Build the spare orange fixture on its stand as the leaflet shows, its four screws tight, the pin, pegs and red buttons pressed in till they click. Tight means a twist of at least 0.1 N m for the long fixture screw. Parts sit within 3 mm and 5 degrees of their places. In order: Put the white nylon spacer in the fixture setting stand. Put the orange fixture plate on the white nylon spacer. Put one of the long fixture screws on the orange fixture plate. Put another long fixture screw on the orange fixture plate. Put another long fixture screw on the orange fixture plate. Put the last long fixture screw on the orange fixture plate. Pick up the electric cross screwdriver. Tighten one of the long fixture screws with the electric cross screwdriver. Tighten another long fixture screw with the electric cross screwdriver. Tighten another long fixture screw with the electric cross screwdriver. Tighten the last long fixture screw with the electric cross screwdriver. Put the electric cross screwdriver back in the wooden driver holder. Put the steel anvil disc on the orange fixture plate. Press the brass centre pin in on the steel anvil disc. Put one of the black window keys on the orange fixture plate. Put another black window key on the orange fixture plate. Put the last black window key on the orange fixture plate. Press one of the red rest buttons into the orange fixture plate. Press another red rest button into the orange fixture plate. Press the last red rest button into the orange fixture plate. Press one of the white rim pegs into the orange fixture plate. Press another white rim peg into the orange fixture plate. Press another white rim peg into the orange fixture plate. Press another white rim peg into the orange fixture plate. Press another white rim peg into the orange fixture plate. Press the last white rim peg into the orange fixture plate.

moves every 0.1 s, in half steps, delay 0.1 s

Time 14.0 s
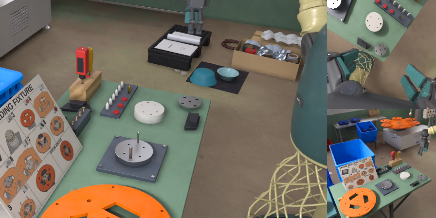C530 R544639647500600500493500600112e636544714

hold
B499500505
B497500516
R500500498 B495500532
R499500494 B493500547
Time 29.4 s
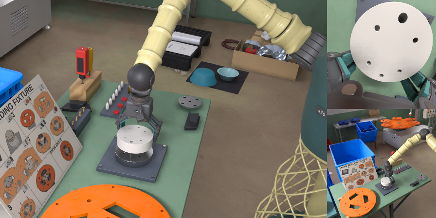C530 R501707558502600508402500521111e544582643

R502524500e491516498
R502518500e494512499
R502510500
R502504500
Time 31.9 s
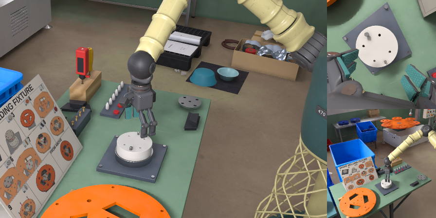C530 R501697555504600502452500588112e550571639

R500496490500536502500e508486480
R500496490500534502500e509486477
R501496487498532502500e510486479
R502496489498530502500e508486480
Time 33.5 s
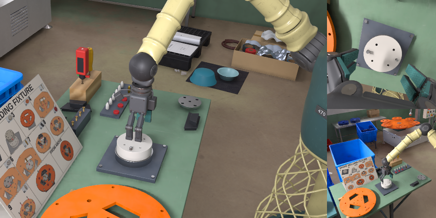C530 R501694546500600500521500598112e556562622

hold
hold
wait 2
R499500486500500500494e495506495
R499504466e493512479
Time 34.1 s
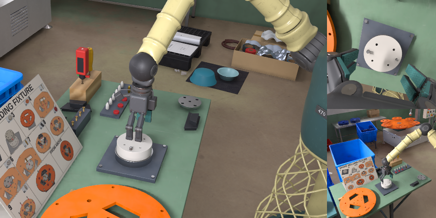C530 R501694546500600500521500598112e556562622

R500510434500496500500e491518451
R500514408500494500500e488526429
R499516385500492502500e487534413
R499518375500492502500e487542406
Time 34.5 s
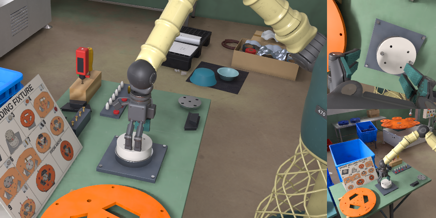C530 R501696535500600500519500598106e554566612

R500518371498490500500
R500520371498488500500
R500520371498488500500
R500518369498490500500e501562403
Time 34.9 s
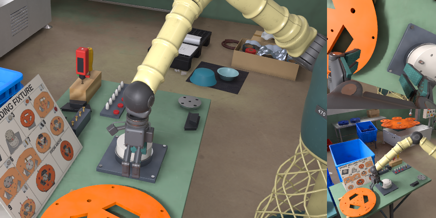C530 R500700504500600500511500599106e552576591

R498518369498490502500e504570405
R497520376498490502500e508572408
R500516389498492502500e512568415
R500512406498494502500
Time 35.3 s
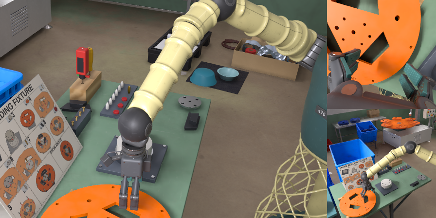C530 R500704479501600500504500600106e553592569

R499510431498496502500
R499508449
R499504466498498500500
R499502478
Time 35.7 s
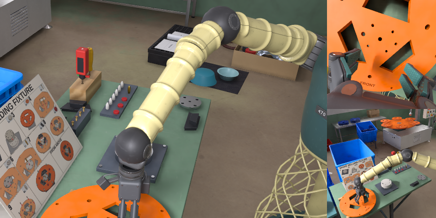C530 R500707459500600500500500600106e556603556

R499502486
hold
R502500498
hold
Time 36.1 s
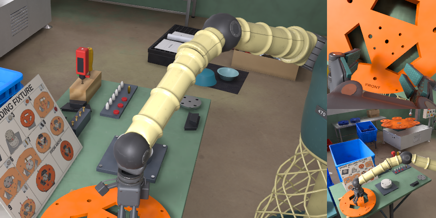C530 R500708456500600500499500600106e557606553

hold
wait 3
R500510498
R502522498
R502532498
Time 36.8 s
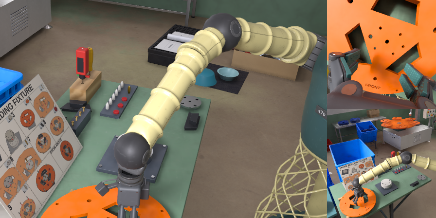C530 R500708456500600500499500600106e557607553

R502534498
R502528500
R500518500
R502512502
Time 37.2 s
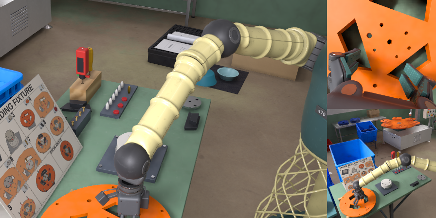C530 R500715455500600500499500600106e557611551

R504510501
hold
hold
R502500500
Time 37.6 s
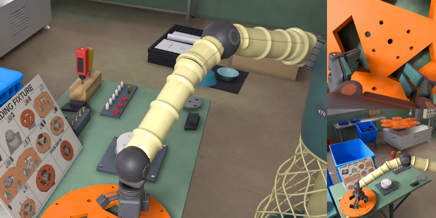C530 R501718455500600500499500600106e556612551

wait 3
R500498500500502500460
R500498500500502500460
R500500500500500500460
R500500500500500500460
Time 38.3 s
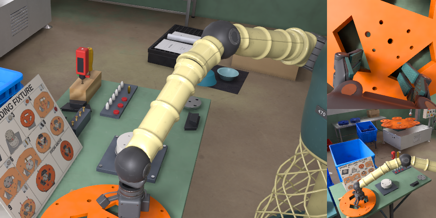C530 R501717455500600500500500600093e557611551

R500502500500500500490
R500502500500500500490
R500498500500500500490
R500494500e497498505
R500482500e497492507
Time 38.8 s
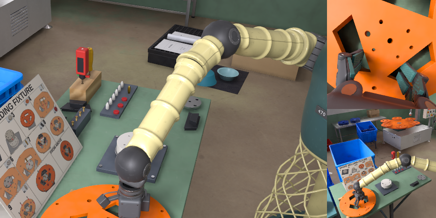C530 R501717455500600500500500600093e557611551

R500466500e501484506
R500446502500502502500e504470509
R501430506
R503412516500502508500
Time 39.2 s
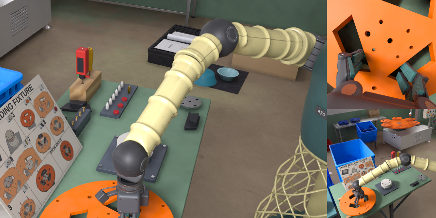C530 R501713456503600500501499600093e556610553

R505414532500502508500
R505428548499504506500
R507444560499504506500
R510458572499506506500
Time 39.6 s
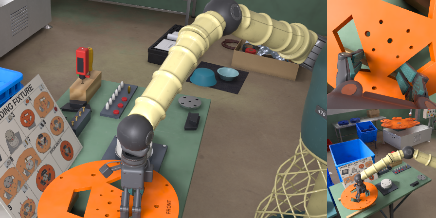C530 R502699462502600500503500600093e556596560

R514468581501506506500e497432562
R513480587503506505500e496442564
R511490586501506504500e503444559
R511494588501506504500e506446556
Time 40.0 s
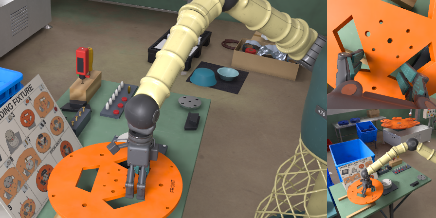C530 R504694482501600500508500600094e555583575

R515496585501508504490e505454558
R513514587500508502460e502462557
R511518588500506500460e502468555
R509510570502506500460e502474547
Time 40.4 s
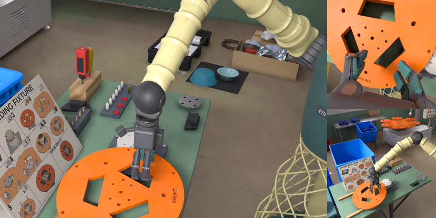C530 R507694498499600500512501599080e556572588

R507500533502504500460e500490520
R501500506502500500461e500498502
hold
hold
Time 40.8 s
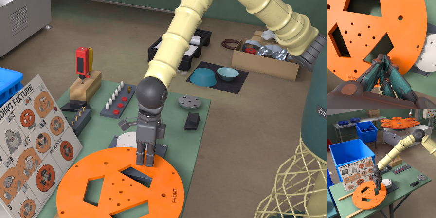C530 R508696507499600500514500599000e556569594

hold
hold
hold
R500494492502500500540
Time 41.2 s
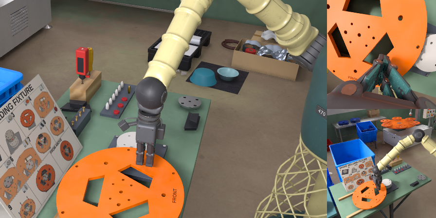C530 R508696507499600500514500599000e556569594

R500490482504498499540
R497498458507494496540
R494510436511492493540
R494518428515492493540
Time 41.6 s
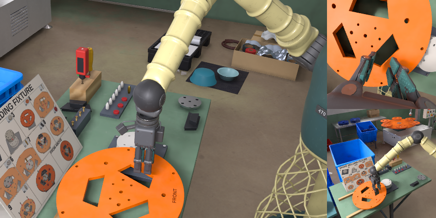C530 R507694503500600503512497599039e556571589

R495516433513492495540
R499514449509494496539e498548443
R499516466508496498500e497540460
R496518480
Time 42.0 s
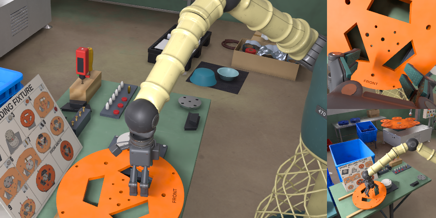C530 R506699488505599514506486599106e556583573

R500514490
R502506498500500500500
R502504500
hold
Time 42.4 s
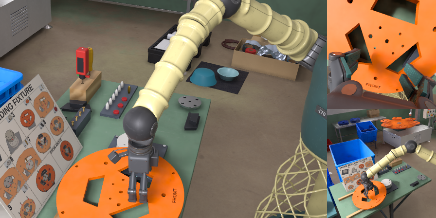C530 R506701486505599515505484599106e555587569

hold
R500498500
hold
hold
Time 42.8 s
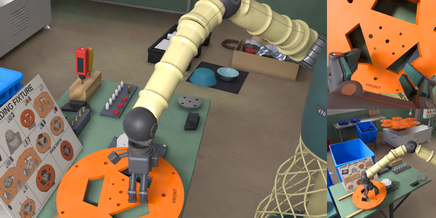C530 R506701486505599515505485599106e555587569

hold
R500500500
hold
hold
R500500500
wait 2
R502510502
R503522503
R503530503502498500500
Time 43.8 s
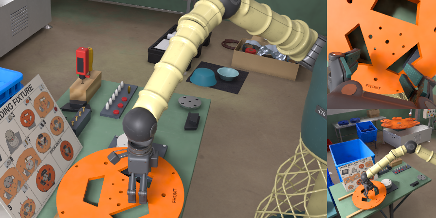C530 R506702486505599515505485599106e555587569

R503532503
R503528503500500500500
R503518503
R505512503
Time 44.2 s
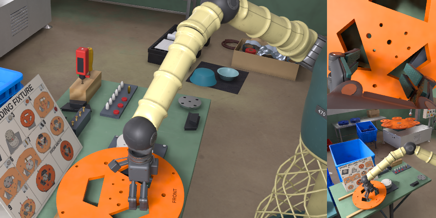C530 R506709487506599516504484599106e554590568

R506510501
hold
hold
hold
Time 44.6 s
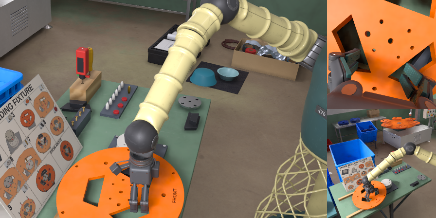C530 R507711487505599516505484599106e554591568

R500498500500500500460
R500500500500500500460
R500500500500500500460
R500500500500500500490
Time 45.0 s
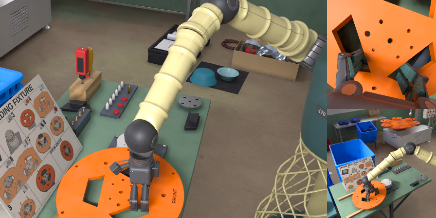C530 R507711487505599516504484599093e554591568

R500498500500500500490
R500492500500500500490
R500482498
R499466494500502500500
R498450492498504502500e507478511
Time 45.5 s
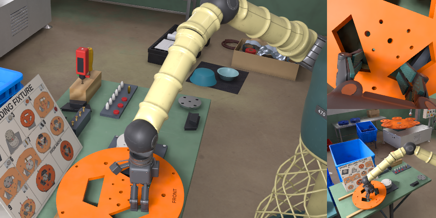C530 R507711487506599516504484599093e554590568

R496440493495506507500
R497430497494506510500
R499436506494504510500
R503454522494506510500
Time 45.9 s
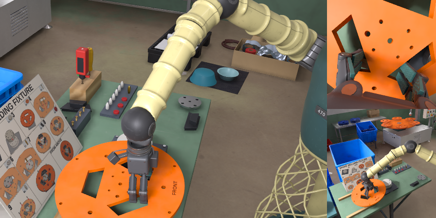C530 R506701486508599512509487599093e555586571

R505468540492508510500
R506474556492510510500e507446558
R509480568492512510500
R508486574492510510500
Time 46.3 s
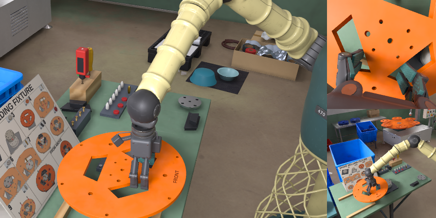C530 R507695494505600505515494599093e555576582

R509492578496506509500
R509494578500504508500
R509496576e510468545
R511496575
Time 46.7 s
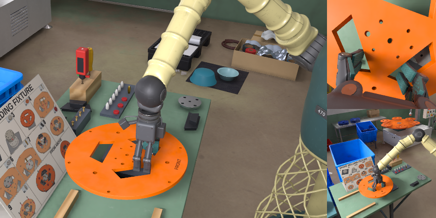C530 R509696511502600499521501598093e557567597

R509496576
R508496572
R508494564
R508494556
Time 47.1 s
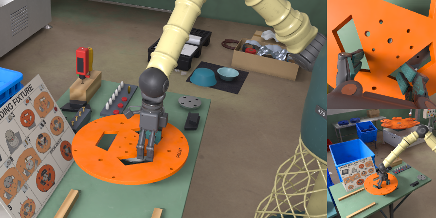C530 R510697527502600499521501598093e557563609

R508492547e511482524
R506492538e509486521
R505492530e510486510
R503492524e511486506
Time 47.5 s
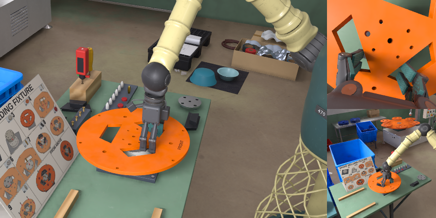C530 R512698538502600500521500598093e557561617

R504490518e513486501
R503490514502500508500e513486495
R502488508e513486493
R503488503502500508500e512488491
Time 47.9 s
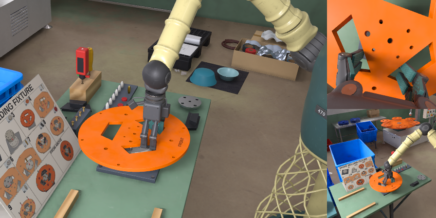C530 R512698543502600500521500598093e558560620

R502488502e512490489
R502490502502500508500e510490488
Re510490488
Re510490488
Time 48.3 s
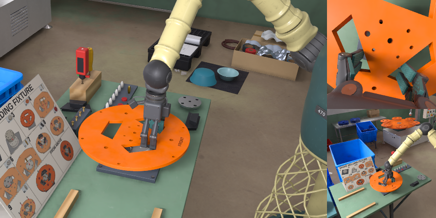C530 R512698543500600500521499598093e558560621

Re512490487
Re512490487
Re512490487
Re512490487
R502488500500500508500e510490488
Re510490488
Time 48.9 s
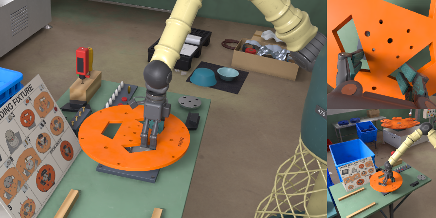C530 R512699543500600500521499598093e558560621

Re511490485
Re511492485
Re511490483
Re511490483
Re511490483
Re511490483
Re511490483
R502490502e511492483
R502494502e508494482
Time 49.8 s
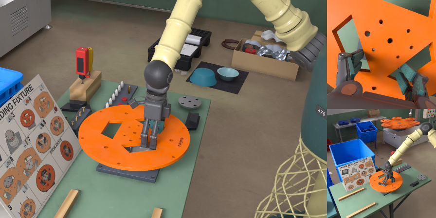C530 R512699543500600500521500598093e558560621

R502498500e506496480
R502498500501498506500e506496480
R504498499e506498480
R504498499e508494480
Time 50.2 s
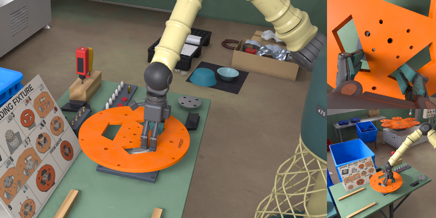C530 R512700543500600500521500598093e557561620

R502498502e508494480
R502498500e508494482
R502498500e506496480
R502498500e508494480
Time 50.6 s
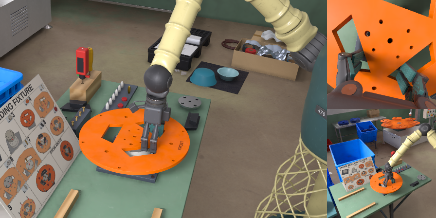C530 R513703543500600500521500598093e557562620

R502498500e506496480
R502498500e506496480
R502496500e508494482
Re508494482
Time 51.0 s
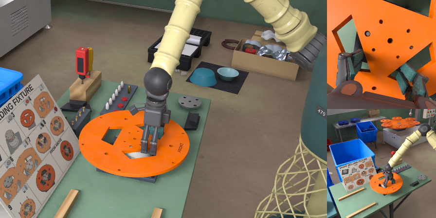C530 R513704543500600500521500598093e556562619

Re507494484
R502492500501500506500e507494484
Re507494484
Re508492482
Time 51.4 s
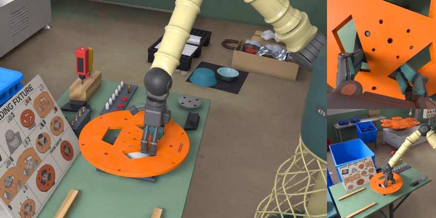C530 R513705543500600500521500598093e556563619

Re510492481
Re510492481
R502490500
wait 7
R502498500500500500512
hold
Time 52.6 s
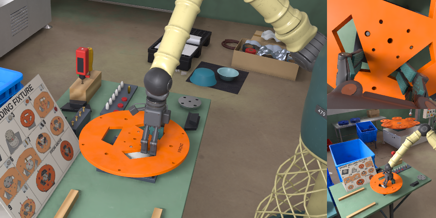C530 R513705543500600500520500598093e556563619

hold
hold
R502498502
R498488502
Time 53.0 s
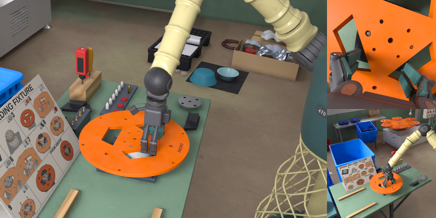C530 R513704543500600500520500598105e556563619

R496478501
R498468500
R500464500
R500468500
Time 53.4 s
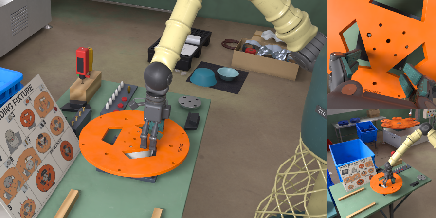C530 R512700544500600500520500598105e557561620

R500480500
R500490498
R500494500
Re499502504
